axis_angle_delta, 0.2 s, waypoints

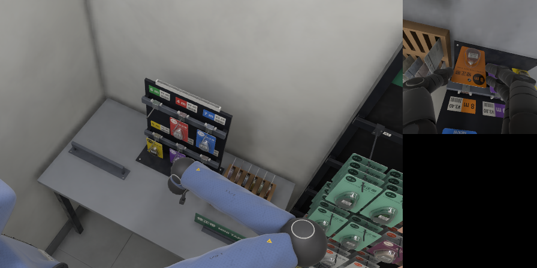R 710 -238 155, 55 1 -83, -13 99 -8, 70, tips 0 -47 177, 15 43 177, -15 47 177. Base. Camera 31 -493 1533, 53 20 -82, 45 -89 8

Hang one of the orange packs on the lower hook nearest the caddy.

position: 0.0 0.0 0.0; rotation: -0.33 0.04 0.94 0.4; gripper: 5.5; thumb: 0.0 0.3 0.0; index: 0.0 0.0 0.0; middle: 0.0 -0.5 -0.1
base: 0.0 0.0 0.0
